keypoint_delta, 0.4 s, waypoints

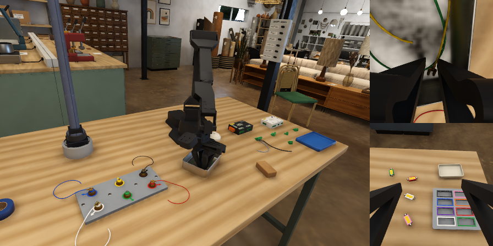R -630 274 177, 49 56 -67, -77 -8 -63, 66. L 99 452 591, 2 98 -20, 73 -15 -67, 13. Camera 470, 4 43 90, 100 -8 0

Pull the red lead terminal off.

R500500500500499500500499500 L499488499501502504500501503
